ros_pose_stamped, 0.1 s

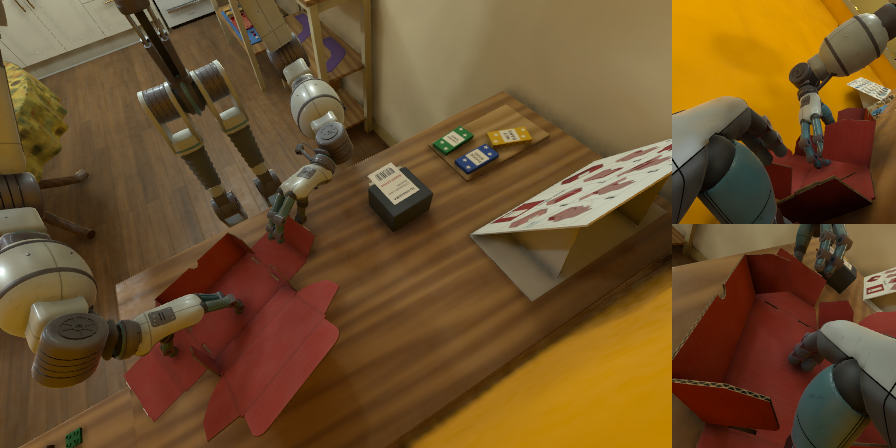R 628 -212 13, 6 2 -100, -12 99 1, 119, tips 20 -23 146, 30 138 148, 6 138 146. L 533 59 62, 40 -60 -69, -38 58 -72, 85, tips 21 -5 153, 30 -110 155, 6 -111 154. Base. Camera 952 35 688, -49 18 -85, 50 86 -11
right_pose: {position: {x: 0.6284, y: -0.2122, z: 0.0135}, orientation: {x: -0.059, y: 0.998, z: 0.006, w: 0.029}}
right_gripper: {position: 0.1190}
right_thumb: {thumb_x: 0.0203, thumb_y: -0.0234, thumb_z: 0.1461}
right_index: {index_x: 0.0296, index_y: 0.1380, index_z: 0.1483}
right_middle: {middle_x: 0.0064, middle_y: 0.1381, middle_z: 0.1465}
left_pose: {position: {x: 0.5333, y: 0.0585, z: 0.0618}, orientation: {x: -0.264, y: 0.880, z: -0.376, w: 0.116}}
left_gripper: {position: 0.0849}
left_thumb: {thumb_x: 0.0210, thumb_y: -0.0052, thumb_z: 0.1532}
left_index: {index_x: 0.0298, index_y: -0.1102, index_z: 0.1547}
left_middle: {middle_x: 0.0059, middle_y: -0.1109, middle_z: 0.1543}
base: {forward: 0.0000, left: 0.0000, turn_left: 0.000}

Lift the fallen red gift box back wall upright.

right_pose: {position: {x: 0.6279, y: -0.2136, z: -0.0109}, orientation: {x: -0.061, y: 0.998, z: -0.003, w: 0.023}}
right_gripper: {position: 0.1189}
right_thumb: {thumb_x: 0.0212, thumb_y: -0.0034, thumb_z: 0.1521}
right_index: {index_x: 0.0296, index_y: 0.1270, index_z: 0.1523}
right_middle: {middle_x: 0.0062, middle_y: 0.1348, middle_z: 0.1493}
left_pose: {position: {x: 0.5430, y: 0.0426, z: 0.0597}, orientation: {x: -0.265, y: 0.881, z: -0.376, w: 0.115}}
left_gripper: {position: 0.0853}
left_thumb: {thumb_x: 0.0212, thumb_y: -0.0048, thumb_z: 0.1532}
left_index: {index_x: 0.0298, index_y: -0.1104, index_z: 0.1546}
left_middle: {middle_x: 0.0059, middle_y: -0.1113, middle_z: 0.1543}
